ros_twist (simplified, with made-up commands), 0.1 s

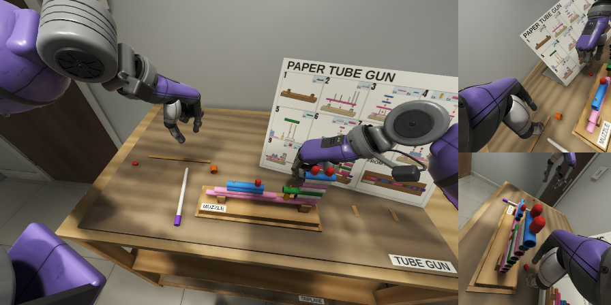R 490 -7 72, -1 0 -100, -2 100 0, 13, tips 15 27 124, 15 66 126, 7 44 74, -10 40 66. L 401 260 182, 0 -1 -100, -99 14 0, 15, tips 15 -26 124, 15 -69 126, 7 -44 74, -10 -40 66. Base. Head 28 46. Camera 174 38 434, 61 33 -72, 47 -88 0

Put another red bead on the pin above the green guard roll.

right_twist: {linear: {x: 0.010, y: 0.070, z: -0.061}, angular: {x: 0.02, y: -0.02, z: 0.43}}
right_gripper: {position: 0.013}
right_thumb: {thumb_x: 0.000, thumb_y: 0.000, thumb_z: 0.000}
right_index: {index_x: 0.000, index_y: 0.000, index_z: 0.000}
right_middle: {middle_x: 0.000, middle_y: 0.000, middle_z: 0.000}
right_ring: {ring_x: 0.000, ring_y: 0.000, ring_z: 0.000}
left_twist: {linear: {x: 0.001, y: 0.006, z: -0.012}, angular: {x: 0.00, y: 0.00, z: 0.00}}
left_gripper: {position: 0.016}
left_thumb: {thumb_x: 0.000, thumb_y: 0.000, thumb_z: 0.000}
left_index: {index_x: 0.000, index_y: 0.000, index_z: 0.000}
left_middle: {middle_x: 0.000, middle_y: 0.000, middle_z: 0.000}
left_ring: {ring_x: 0.000, ring_y: 0.000, ring_z: 0.000}
cmd_vel: {linear: {x: 0.000, y: 0.000}, angular: {z: 0.00}}
head: {pan: 0.00, tilt: 0.00}
